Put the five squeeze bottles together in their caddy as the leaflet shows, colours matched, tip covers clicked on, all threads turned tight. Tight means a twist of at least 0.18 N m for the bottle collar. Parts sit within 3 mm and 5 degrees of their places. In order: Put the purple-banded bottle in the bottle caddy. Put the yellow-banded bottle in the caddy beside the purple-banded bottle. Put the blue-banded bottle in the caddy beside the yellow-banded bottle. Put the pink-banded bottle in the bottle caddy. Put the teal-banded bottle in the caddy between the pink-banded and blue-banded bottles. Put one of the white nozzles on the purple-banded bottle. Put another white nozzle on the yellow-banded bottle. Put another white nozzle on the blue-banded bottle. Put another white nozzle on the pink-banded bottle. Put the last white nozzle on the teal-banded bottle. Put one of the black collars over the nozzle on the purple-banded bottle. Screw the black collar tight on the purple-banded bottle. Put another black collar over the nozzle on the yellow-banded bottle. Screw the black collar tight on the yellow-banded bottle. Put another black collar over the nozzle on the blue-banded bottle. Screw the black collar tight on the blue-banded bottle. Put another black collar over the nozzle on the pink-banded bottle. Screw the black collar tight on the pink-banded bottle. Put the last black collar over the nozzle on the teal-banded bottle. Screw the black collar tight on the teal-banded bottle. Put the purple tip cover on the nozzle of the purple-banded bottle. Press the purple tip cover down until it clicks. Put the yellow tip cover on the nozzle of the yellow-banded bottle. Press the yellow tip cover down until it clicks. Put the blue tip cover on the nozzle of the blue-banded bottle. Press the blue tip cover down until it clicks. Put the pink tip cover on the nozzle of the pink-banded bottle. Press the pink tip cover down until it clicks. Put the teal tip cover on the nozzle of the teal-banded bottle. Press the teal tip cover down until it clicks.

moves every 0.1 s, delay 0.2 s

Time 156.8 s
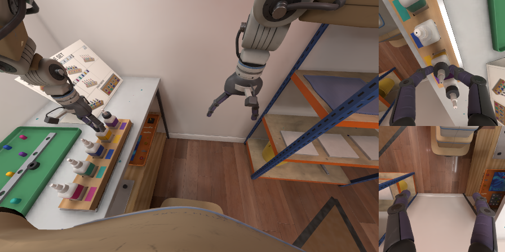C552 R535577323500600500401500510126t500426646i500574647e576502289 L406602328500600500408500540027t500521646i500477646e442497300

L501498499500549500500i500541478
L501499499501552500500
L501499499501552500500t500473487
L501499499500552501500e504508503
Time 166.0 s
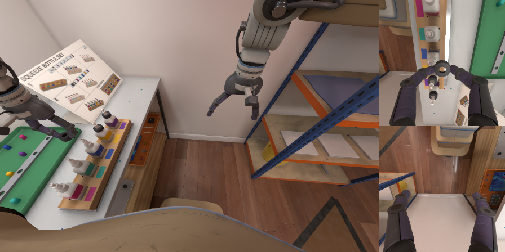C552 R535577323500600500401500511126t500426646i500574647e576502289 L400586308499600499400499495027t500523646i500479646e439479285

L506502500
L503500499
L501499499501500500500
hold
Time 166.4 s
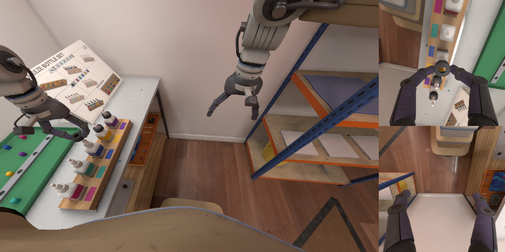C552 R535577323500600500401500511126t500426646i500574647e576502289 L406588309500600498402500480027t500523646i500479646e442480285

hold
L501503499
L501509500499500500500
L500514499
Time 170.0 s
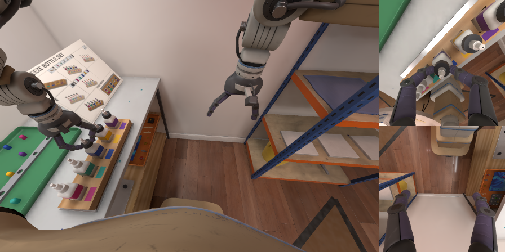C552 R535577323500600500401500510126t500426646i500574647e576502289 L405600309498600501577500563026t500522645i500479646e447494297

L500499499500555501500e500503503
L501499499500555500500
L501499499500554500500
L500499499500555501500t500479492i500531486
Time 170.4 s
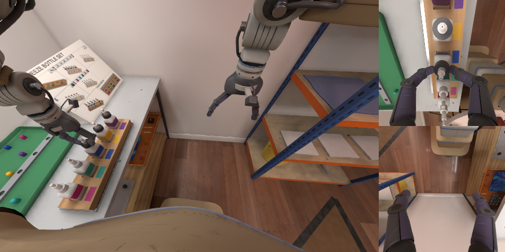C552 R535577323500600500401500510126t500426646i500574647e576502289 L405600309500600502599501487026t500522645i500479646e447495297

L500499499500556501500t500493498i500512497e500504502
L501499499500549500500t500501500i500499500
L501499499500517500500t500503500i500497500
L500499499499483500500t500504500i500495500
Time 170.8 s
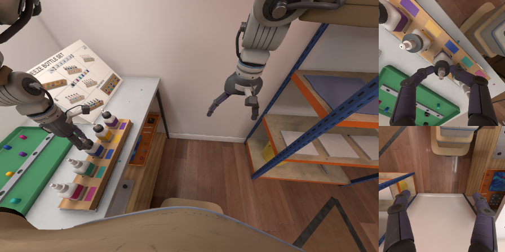C552 R535577323500600500401500511126t500426646i500574647e576502289 L405600309501600502553501415029t500523645i500478647e447496298

L500499499499459500500
L501499499500447499500i500498500e497497499
L501499498500443499500
L500498498500442500500i500499500e497496498
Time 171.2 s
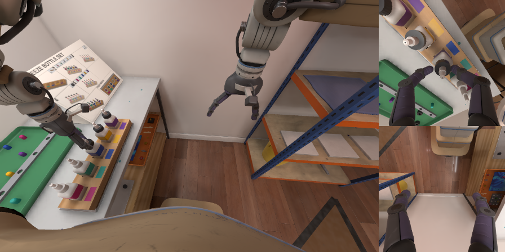C552 R535577323500600500401500511126t500426646i500574647e576502289 L405601309501600501587500450037t500527645i500474647e446496298

L501498499500441500500i500498500
L501498499500441500500
L501499499499442499500e497497498
L501499499500443499500t500501501
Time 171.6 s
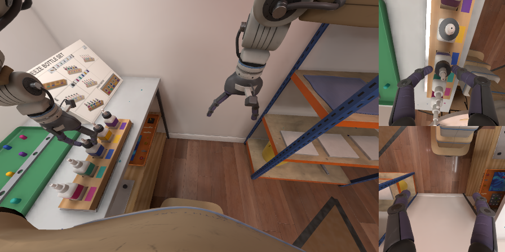C552 R535577323500600500401500511126t500426646i500574647e576502289 L405601309500600501594499534038t500527645i500473647e446494298

L500498499500442500500
L500498498499442500500t500501501e498497499
L501499498500442500500t500501500
L501499499500442500500
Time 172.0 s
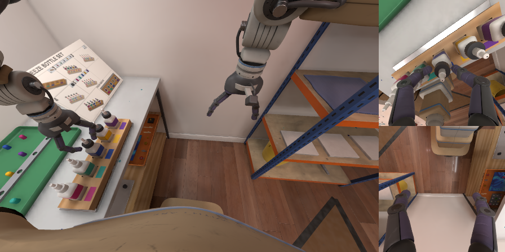C552 R535577323500600500401500511126t500426646i500574647e576501289 L405600309500600501545499589040t500528646i500472647e445493297

L501498499500442500500e496497498
L501498499500442499500
L501498498500442499500
L500499499500442500500
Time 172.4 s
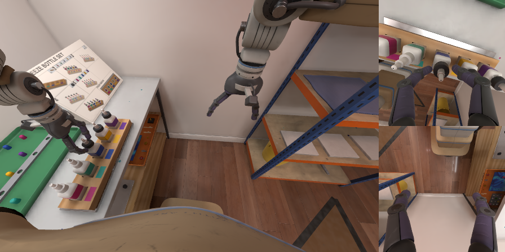C552 R535577323500600500401500510126t500426646i500574647e576502289 L405600309500600501462499592040t500529646i500472647e443491296

L501499499500442500500e497498499
L501499499500442500500
L500498498500442499500
L500498499500441499500e495498499
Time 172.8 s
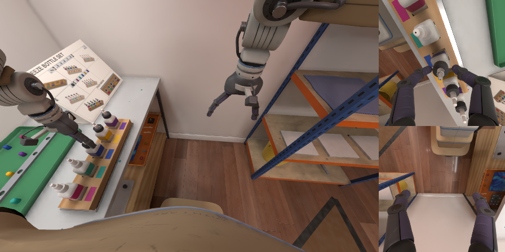C552 R535577323500600500401500511126t500426646i500574647e576502289 L405601309500600501402499521040t500529646i500472647e442490295

L501498499500441500500
L501499499500442500500
L501499498500441500500e504504503
L501498498500443500500t500495500i500505500
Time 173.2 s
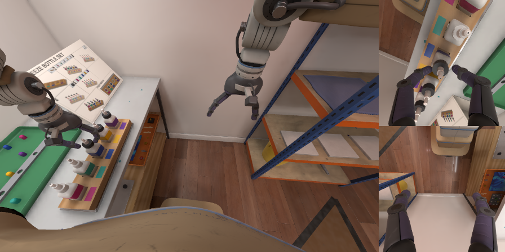C552 R535577323500600500401500511126t500426646i500574647e576502289 L405601309500600501421500438040t500529646i500472647e441489294

L501498499500449499500
L500499499500459499500t500495500i500505500
L500499499500475500500t500495500i500505500
Lt500498500i500501500
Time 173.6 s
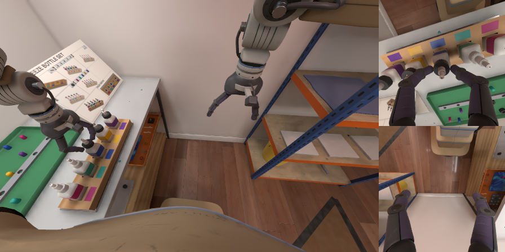C552 R535577323500600500401500510126t500426646i500574647e576502289 L405601309500600500484500401032t500525646i500476647e441489295

Lt500491497i500515495
Lt500482493i500528488
L501499498501504500500t500475489i500537481
L501499498500523500500t500475488i500536481
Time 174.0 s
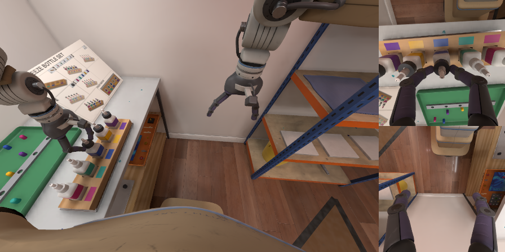C552 R535577323500600500401500511126t500426646i500574647e576502289 L405601309500600500492500400027t500522646i500479646e441489295

L501499499500543500500t500474488i500537481
L500499499500553500500t500472487i500539479e502503502
L500499499500555501500
L501499498500555501500
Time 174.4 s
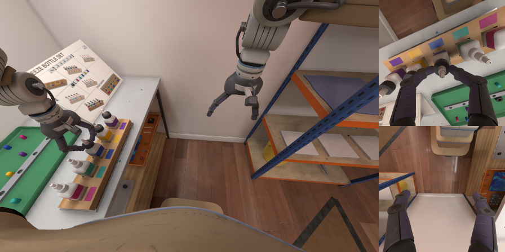C552 R535577323500600500401500511126t500426646i500574647e576502289 L405601309500600500451500413025t500521645i500479646e442490295

L501499498500557501500e503504503
L501499499500555500500
L500499499499554500500
L500499499500555501500
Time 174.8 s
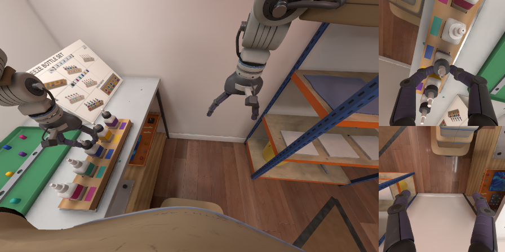C552 R535577323500600500401500510126t500426646i500574647e576502289 L405601309500600501401500486025t500521645i500479646e443491296

L500499499500555501500e503504502
L500499498500556501500
L500499498500556501500
L500500499500555500500
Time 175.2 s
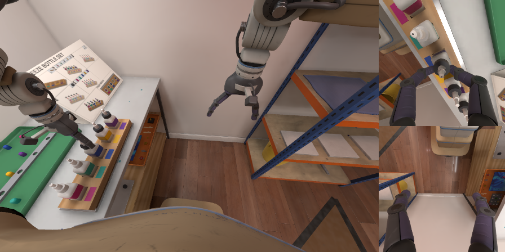C552 R535577323500600500401500511126t500426646i500574647e576502289 L405601309500600500423500564025t500521645i500479646e445493297

L500500499500555500500e501504503
L500500499500555501500
L500500499500555501500
L500499499500555500500e501504502
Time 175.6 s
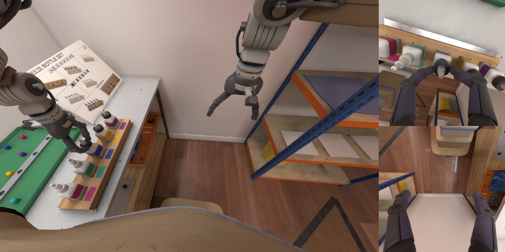C552 R535577323500600500401500511126t500426646i500574647e576502289 L405601309500600500484500599025t500521645i500479646e446494297

L500499499500556500500
L500500499500556500500
L500500499500556500500e502504503
L500499499500554500500
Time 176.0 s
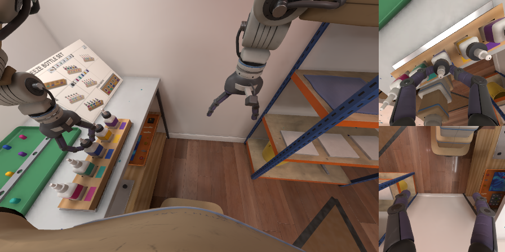C552 R535577323500600500401500511126t500426646i500574647e576501289 L405601309500600500561500579025t500521645i500479646e447495298

L501500499500555500500
L501500499500555501500e503504502
L500499499500554501500
L500499499500555500500
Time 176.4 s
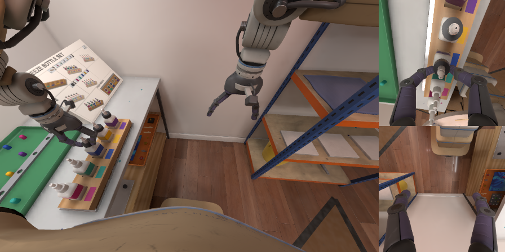C552 R535577323500600500401500511126t500426646i500574647e576502289 L405601309499600500600501498025t500521645i500479646e448497299

L500499499500555500500t500479492i500531486
L500499499500554501500t500493498i500511497e502504502
L501499499500549501500t500501500i500499500
L501499498500520500500t500503500i500497500
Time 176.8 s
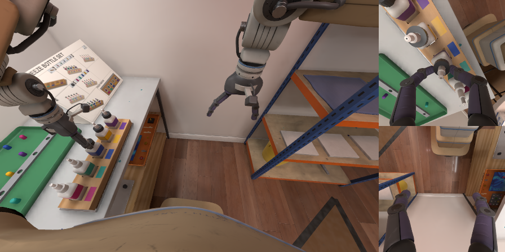C552 R535577323500600500401500511126t500426646i500574647e576502289 L405601309499600500568501427026t500521645i500479646e449499300

L501499498500484500500t500505500i500496500
L500499499500461500500t500506500i500495500e497498499
L500499499500450500500
L501498499501446500500
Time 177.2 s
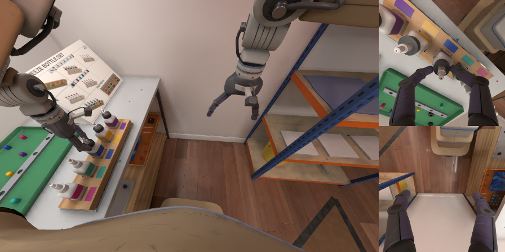C552 R535577323500600500401500511126t500426646i500574647e576502289 L405602309499600500567501425034t500526645i500475646e450499300

L501498498501446500500e497496498
L501499498501445499500t500500501
L501499499500445499500
L500498499500445500500
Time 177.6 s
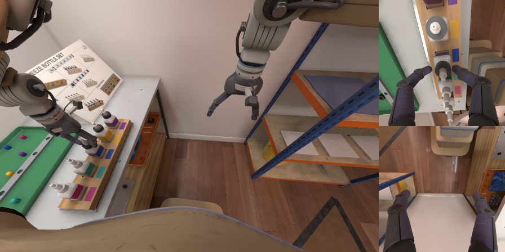C552 R535577323500600500401500511126t500426646i500574647e576502289 L405602309499600501600501495041t500529645i500472647e448498299

L500498499500445500500e498498499
L501498499500445500500
L501498499500446500500e497496498
L501498499501445500500
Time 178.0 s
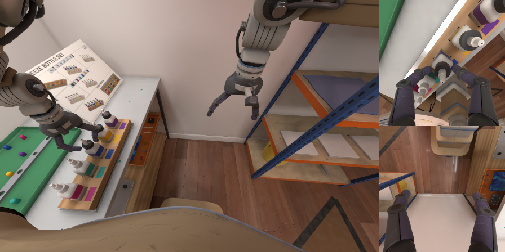C552 R535577323500600500401500511126t500426646i500574647e576502289 L405601309500600500572500570041t500529646i500472647e447496299

L501498498501446500500
L500499498500446500500
L500499499500446500500e496497499
L501498499500445500500
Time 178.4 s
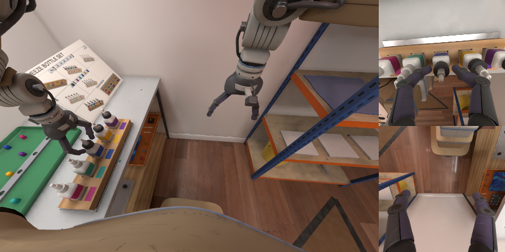C552 R535577323500600500401500511126t500426646i500574647e576502289 L405601309500600501499499600041t500529646i500472647e446495298

L501498499500446499500
L501498499500444500500
L501498499500446500500e497497498
L501498499501447500500
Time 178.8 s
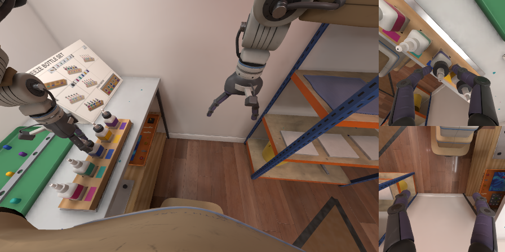C552 R535577323500600500401500511126t500426646i500574647e576502289 L405601309500600500426500567041t500529646i500472647e445493297

L500499498501447500500t500494500i500505500
L500499499500452500500
L501498499500461499500t500494500i500505500e496497499
L501498499500477500500t500494500i500505500
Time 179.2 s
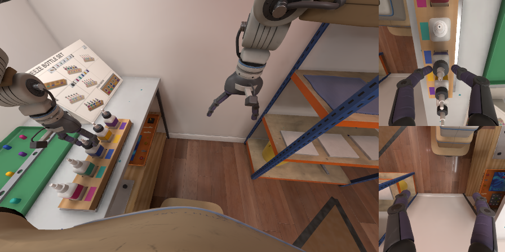C552 R535577323500600500401500511126t500426646i500574647e576502289 L405601309499600500401499486034t500525646i500475647e444492296

Lt500495498i500507498
Lt500485494i500523491
Lt500475488i500537481
Lt500472486i500540478
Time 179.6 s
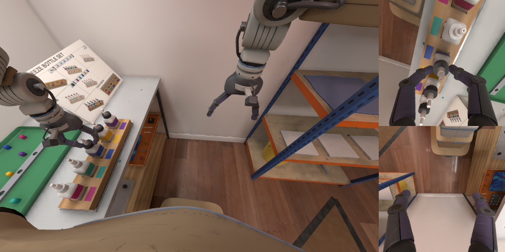C552 R535577323500600500401500511126t500426646i500574647e576502289 L405601309499600500406499467029t500522646i500476647e443491296

L500499499500512500500i500540479
L501499499500533500500t500473487
L501499499500548500500e501503502
L501499498500554500500
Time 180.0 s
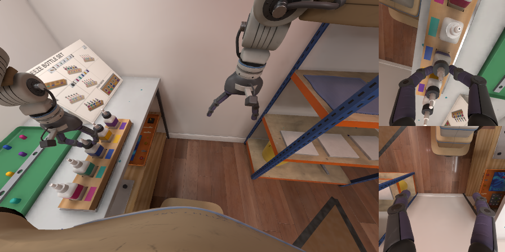C552 R535577323500600500401500510126t500426646i500574647e576502289 L405601309499600500401499489026t500520645i500477646e444492296

L500499498500555500500
L500499498500554500500
L500499499500553501500e503504502
L501499499500554501500
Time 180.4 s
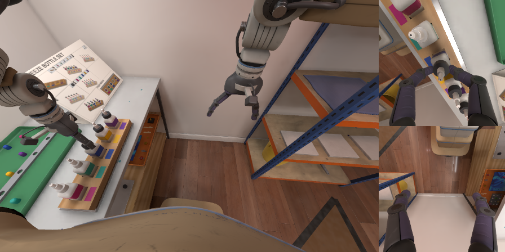C552 R535577323500600500401500511126t500426646i500574647e576502289 L405602309500600500423500564026t500520645i500477646e445493297

L501499499500555500500
L501499499500554500500
L500499498500555500500e502503502
L500499498500553500500
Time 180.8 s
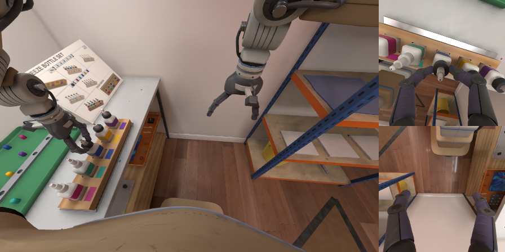C552 R535577323500600500401500511126t500426646i500574647e576502289 L405602309500600500493500600026t500520645i500477646e446495298

L500499498500555500500
L500499499500555501500e503504502
L500499499500545501500
L500499498500529500500
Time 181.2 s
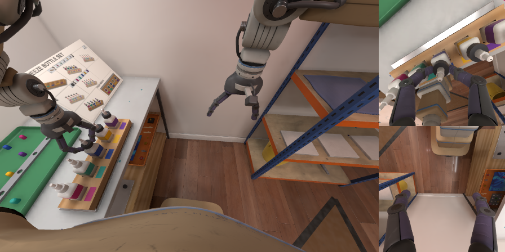C552 R535577323500600500401500511126t500426646i500574647e576502289 L405602309500600500559500581026t500520645i500477646e447496299

L500499498500518500500
L500499499500515500500
L500499499500514500500
L500499499500513501500
